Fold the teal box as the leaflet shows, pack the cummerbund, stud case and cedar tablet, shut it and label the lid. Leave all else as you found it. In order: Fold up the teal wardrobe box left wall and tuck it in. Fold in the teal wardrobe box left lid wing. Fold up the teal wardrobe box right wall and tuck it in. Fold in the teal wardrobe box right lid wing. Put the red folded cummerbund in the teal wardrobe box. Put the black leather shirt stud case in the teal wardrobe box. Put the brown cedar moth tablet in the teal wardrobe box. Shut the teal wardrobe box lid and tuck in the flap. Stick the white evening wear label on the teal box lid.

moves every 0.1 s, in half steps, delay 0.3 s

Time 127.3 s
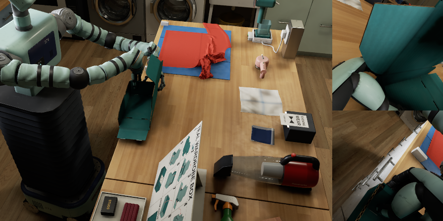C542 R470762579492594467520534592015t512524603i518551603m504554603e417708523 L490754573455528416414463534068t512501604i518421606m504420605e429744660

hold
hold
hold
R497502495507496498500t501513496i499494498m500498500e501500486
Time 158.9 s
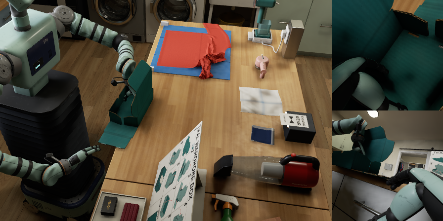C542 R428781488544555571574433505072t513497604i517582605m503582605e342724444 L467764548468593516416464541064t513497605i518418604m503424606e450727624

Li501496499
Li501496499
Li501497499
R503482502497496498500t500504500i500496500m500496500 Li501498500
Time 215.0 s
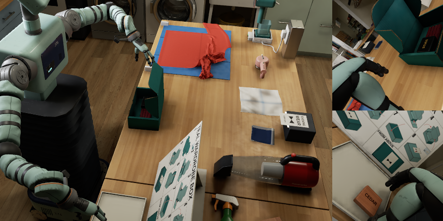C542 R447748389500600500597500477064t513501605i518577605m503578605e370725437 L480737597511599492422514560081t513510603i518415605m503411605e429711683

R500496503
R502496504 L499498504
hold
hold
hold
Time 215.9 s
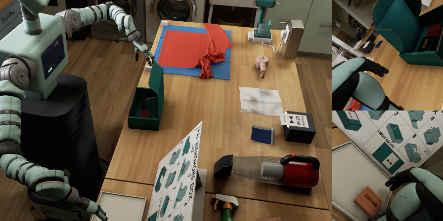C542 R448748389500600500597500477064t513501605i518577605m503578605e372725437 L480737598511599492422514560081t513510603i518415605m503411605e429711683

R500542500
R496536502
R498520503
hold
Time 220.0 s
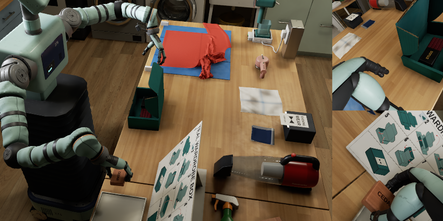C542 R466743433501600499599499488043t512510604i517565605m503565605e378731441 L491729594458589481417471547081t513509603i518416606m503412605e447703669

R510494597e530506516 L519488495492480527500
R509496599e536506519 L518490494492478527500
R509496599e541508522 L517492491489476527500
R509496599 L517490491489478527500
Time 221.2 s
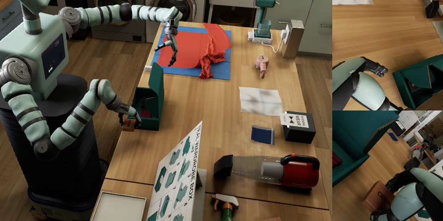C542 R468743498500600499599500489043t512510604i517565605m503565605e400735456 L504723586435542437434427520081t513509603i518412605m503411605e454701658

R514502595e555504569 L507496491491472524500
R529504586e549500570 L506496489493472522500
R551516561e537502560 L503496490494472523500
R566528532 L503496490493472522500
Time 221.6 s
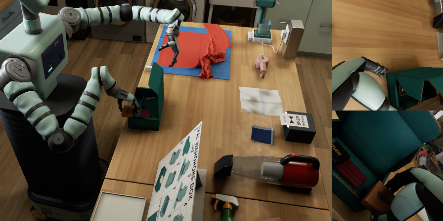C542 R468743520500600499599500489043t512510604i517565605m503565605e413734468 L507722584443525422446417512081t513509603i518412605m503411605e454702659

R555548508 L503496487494470521500
R537562496 L503496487495472519500
R518560494 L499496492497484510500
R505548494t501518498i500489499m500494499 L497496498500494503500
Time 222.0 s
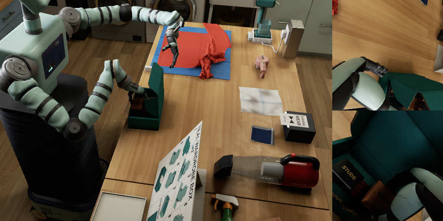C542 R480749532499600499599501488043t512510604i517565605m503565605e418735478 L509721581459512410460409507081t513509603i518412605m503411605e453703661

R499526494t500506500i500496500m500498500
Rt500499500i500501500m500501500
Rt500499500i500501500m500501500
Rt500499500i500502500m500502500
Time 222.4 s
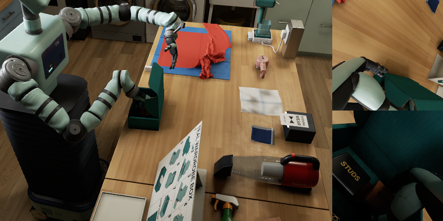C542 R484761531500600499599500489043t512510604i517565605m503566605e415739478 L510721580468508406466406504081t513509603i518412605m503411605e452703662

Rt500498500i500502500m500502500
Rt500495500i500506500m500506500
R498498499t500492500i500510500m500510500
Rt501495500
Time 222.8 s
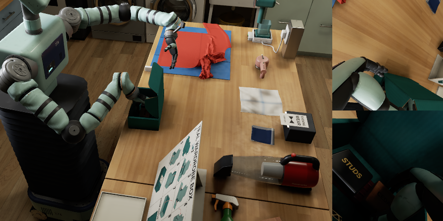C542 R484762531500600500599500489048t512507605i517567605m503568605e415739478 L510721580468508406466406504081t513509603i518412605m503411605e452703662

hold
hold
hold
hold
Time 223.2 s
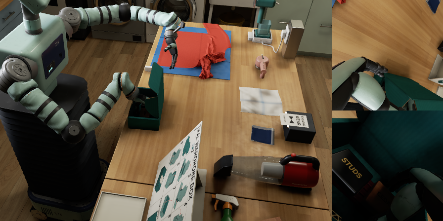C542 R484762531500600500599500489063t512501605i517577605m503577605e415739478 L510721580468508406466406504081t513509603i518412605m503411605e452703662

R497496498
R495496496 L495496496
hold
L495496496
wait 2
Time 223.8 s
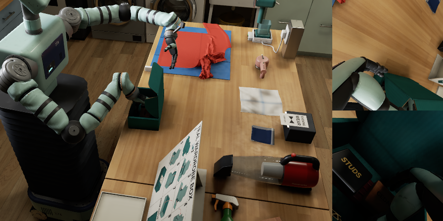C542 R484762531500600500599500489064t513501605i517577605m503578605e415739478 L510721580468508406466406504081t513509603i518412605m503411605e452703662

R487456500500500487500
R476418504498500473500
R474422513498498468500
R478442521496496466500t500502500i500498500m500498500
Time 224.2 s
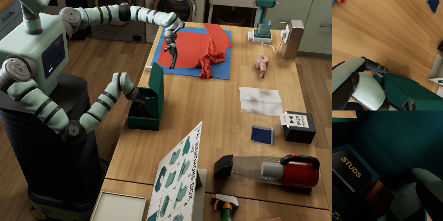C542 R483758531504600500599496489064t513501605i517577605m503578605e415739477 L510721580468508406466406504081t513509603i518412605m503411605e452703662

R484458523495494465500t500505500i500497500
R489470524497492465500t500502500i500499500
R490476525499492463500e496496489
R492478527499492463500e500492490
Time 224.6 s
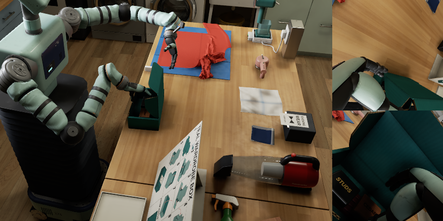C542 R480745535530595497595470492061t513503605i517576605m503576605e414739476 L510721580468508406465406504081t513509603i518412605m503411605e452703662

R493480528499492466500e501494493
R493484528499492466500e499496494 L497496495
R496488528500492464500e499496494 L495496478499500502500
R497490526503492464500e501498496 L492496458
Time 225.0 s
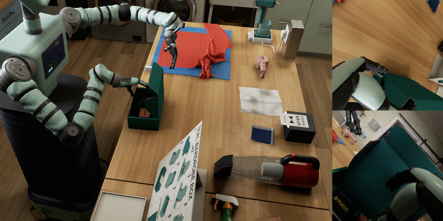C542 R479740541555584498584445498060t513504605i517576605m503576605e414739475 L510721579468508406466406504081t513509603i518412605m503411605e452703662

R503492522503492464500e502496497 L491498447500498500500
R508494522502492466500e504494501 L489498446502498501500
R517494521503492464500e508492506 L488498447
R525496520503494464500e511492509 L488498450499498502500
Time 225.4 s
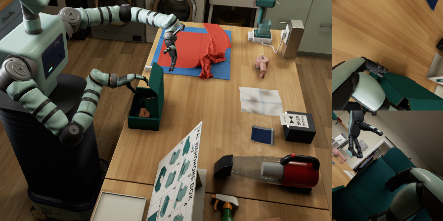C542 R480737548575566502566425502060t513504605i517576605m503576605e414738474 L509721572468507405466406504081t513509603i518412605m503411605e454703658

R533496513503494464500 L488498450
R539492508503494464500 L486502450
R542490502502498471500 L478510457
R539488495502500481500 L470514466
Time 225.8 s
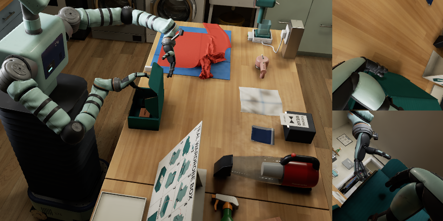C542 R487736552590543507542410503060t513504605i517576605m503576605e416737476 L507721561469507405468405504081t513509603i518412605m503411605e457704653

R527490495500500490500 L474512482501502498500
R514494498 L480510497502504497500
R507498498e509490502 L484508500503508492500m500501500
R504502498 L487508500503514490500t500498501i500502500m498503500
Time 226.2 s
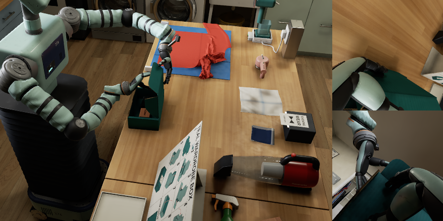C542 R496734552596528509528404503060t513503605i517576605m503576605e418736479 L502724553468507405467406504081t513509603i518412605m504411605e457705651

R502506497 L490508497506518487500
R502510497 L492510497508520483500t499496501i500502500m495503500
R504514498 L492510497508520486500t499493502m495501501
R501516498m500499501 L494506498509518489500t499486503i500503501m496503501
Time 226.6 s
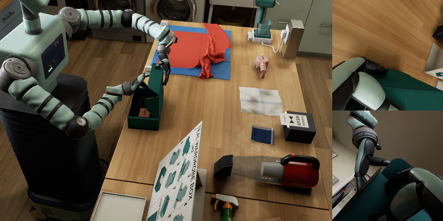C542 R496735552596527509527404503060t513503605i517576605m503577605e419735479 L500726554461513409459409505081t514509604i518416606m508414605e458706651

R501516498 L494504498507516491500t499476503i500509502m496507501
R501516498 L495504496506512492500t500466500i499516502m496511500
Lt501470499i499514501m496512500
R500502497 Li500510500m497514500
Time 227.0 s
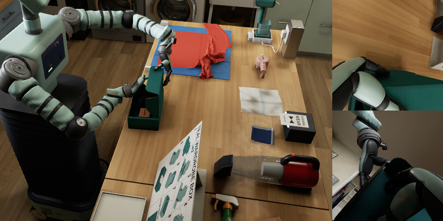C542 R497738552596527509527404503060t513503605i517576605m504577605e418737480 L500728554451522416450414506070t513501606i518422607m507415605e459706648

Lt502483498m497514500
Lt502486498i499506500
R491498498 L494500501503502502500t501489499i499503500m497512500
R458502502500498500500m500502500 L494498501504506498500t501489499m497511500
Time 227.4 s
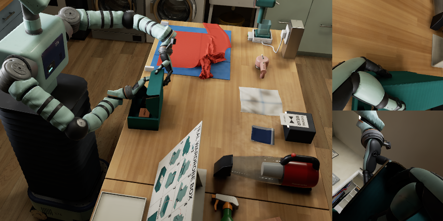C542 R497740552596527509527404503059t513503605i517576605m504574605e418737481 L500728553450524417448415506054t513490607i518430608m507418605e459705647

R421504506t500502500i500497500m500497500e474522482 L497496500507506495500t502490499i500501500m498509500
R401502509t500508500i500492500m500491500e468526482 L497496500505504497500t502491499i500498499m498507500
R400498507502500501500t500512500i500488500m500488500e466530485 Lt502495499i500497499m499504500
R403490507499500504500t500511500i501488500m500488500e467528487 Lt501499500i500496499m499503500
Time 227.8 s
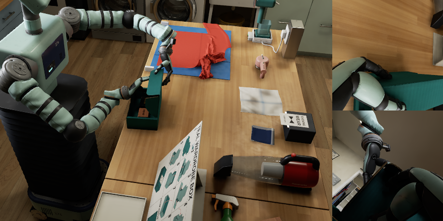C542 R488741553596527510527404503059t513504605i517575605m504574606e415740478 L500729554448528419446416506052t513491606i517431608m505421606e460704646

R407490505499500507500t500511500i501488500m500494500e467528490 Lt500501500i500495499
R423516500500504510500t500508500i500495500m500494500e463534499 Lt499501500i500495499m499502500
R447548493498510512500t500503500i500496500e458538508 Lt499499499m499503499
R469570494498510509500t500499500i500499500m500499500e461536510 L498498499504506498500t500495500i500499500
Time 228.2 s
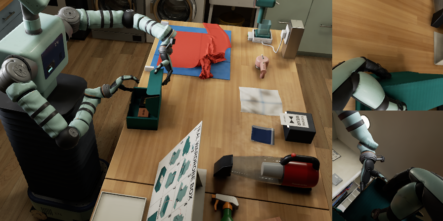C542 R466740555595531510531405504032t513516605i518561605m504561606e407747475 L500728554447529420446416505058t513494606i517427607m505421606e460704646

R491578495501508506500t500505499i500494499m500497499e470528512 L497498498507512495500t500491500i500502500m500503500
R517566495t500502500i500499500m500499500 L496498499509514489500t500484499i500506500m500504500
R532546495t500504499i500498499m500498499 L494498498512516482500t500480499i500509500m500506500
R524524496t499500500i500502500m499500500 L491502498515520478500t499475497i500512500m500508500
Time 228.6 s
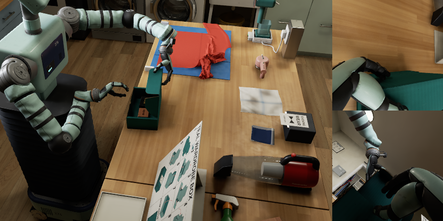C542 R459755554593537504537407502025t513520605i518557605m504558606e399754478 L499728554444531423445417506062t513498605i517424606m505422605e460703644

Rm500501500 L490504497515522478500t499483499i500506500
Rm500502501 L490504497515518481500t499484497i500508498m499513499
Rt500499500 L491504498514516486500t499491498i500505498
Ri500501501m500502501 L494502498509510492500t499495499i500502499m499509500
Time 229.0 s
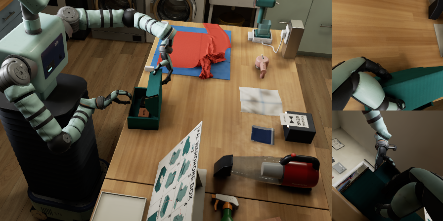C542 R464761553593537503537407501021t513523604i518556605m503555604e399755479 L498729554440547435434426507044t513485605i517434607m506424605e461701642

Rm500502501 Lt499498499i500498500m499506500
Lt499499500i500496501m498505500
Rm500502501 Lt501498499i500496500
Rm500502501 Lt501498500
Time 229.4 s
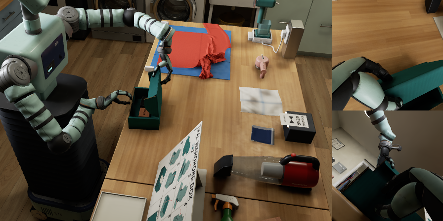C542 R464761553593537503537407501022t513522604i518556605m504556605e399755479 L497730554440556443429430507040t512485604i518437605m506429606e462699640

hold
Rm500503501 Li500499500m498504500
Lt501496500i500499500
hold
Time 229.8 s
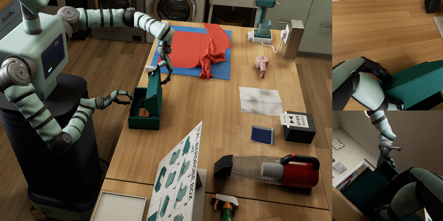C542 R464761553593537503537407501022t513522604i518556606m504556605e399755479 L497730553440556443429430507047t512490605i518433605m505429606e462699640

R502496501 Li500499500
Ri500502500
hold
L494500501t500496500i500499500
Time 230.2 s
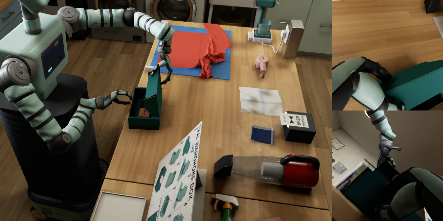C542 R464761553593537503537407501022t513522604i518557605m504556605e399755479 L497730553440556443429430507048t512491605i518432605m504428606e462699640

L483500502502498491500
L466502504505498481500
L465502503506500479500
Rm499503501 L473504502504502482500
L477506500504504482500
L478508498504504482500
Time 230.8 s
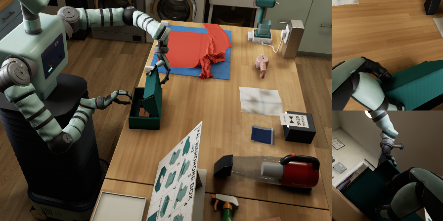C542 R464761553593537503537407501022t513522604i518557605m504557605e399755479 L494730554446563444422438505051t511492605i518431605m505427606e461698645

Rm500503501 L474512500505504478500
L472516500506502469500
L469520501506502467500
L470524499505502465500e493522512
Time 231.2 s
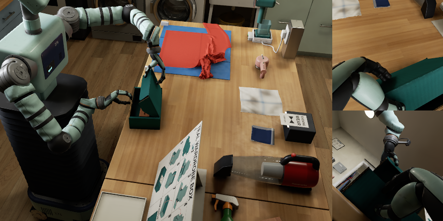C542 R464761553593537503537407501022t513522604i518557605m503557605e399755479 L490732554456572447413451506051t512492605i518431605m505426606e459698648

Rm500503501 L473526502503502467500e493530509
L476528501502500468500
L479528501500500467500
L482526501499500469500
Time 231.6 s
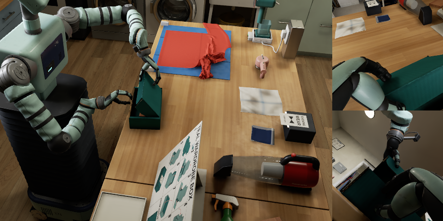C542 R464761553593537503537407501023t513522604i518557605m503557605e399755479 L485736554477583450403476506051t512493605i518431605m505428605e458701651

Ri499500500 L484526500498500473500
R497498500i500499500m501502501 L486524502499500476500
R466492498500496500500 L486524502499500476500
R428486497500492500500m500499500e477504474 L486524499497500478500
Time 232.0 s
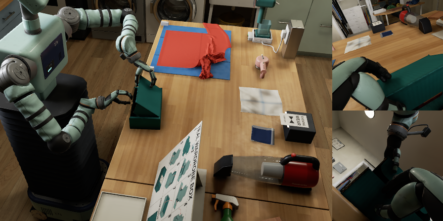C542 R464761553593537503537407501024t513522604i518558605m503558606e399755479 L481741555499587450400502506052t512494605i518431605m505428605e456709653

R440486498m500498499 L484522500496500479500
R476492499 L483522502495500481500
Rm500498499 L487512500498500496500t500496500i500498500m499503500
L490500500500500516500t500501500i500494500m499500499
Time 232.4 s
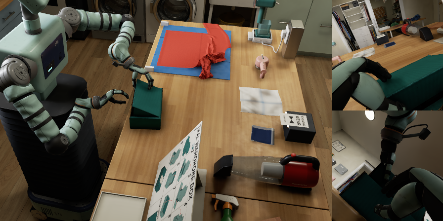C542 R454760553592538507538407503024t513522604i518557605m504559606e395755475 L479746555515584448403522506052t512494605i518431605m504428606e453717654

L493494499503500525500t501506500i500491500m499497499e512470497
L494494498503500528500t501506500i500492500
L491492498503500528500
R497498500 L493490499503500528500
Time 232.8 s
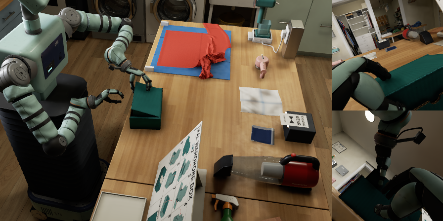C542 R453759553592538507537407503023t513522604i518557605m504557605e395756475 L477747555515584448402521506059t512495605i518427605m504421605e453717654

L496494499502500530500m499503501
L497500500501500534500
L498502499501500534500m499504501
L500504500502500530500
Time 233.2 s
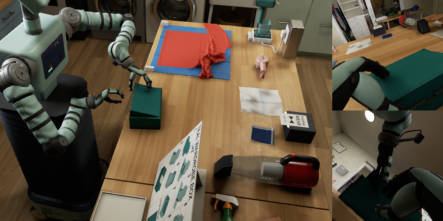C542 R453759553592538507537407503023t513522604i518557605m504557605e395756475 L476746555497587450400500506068t513500605i518421605m504418605e456711653

L498506499502500517500m499505500
L498506499501500506500
hold
hold
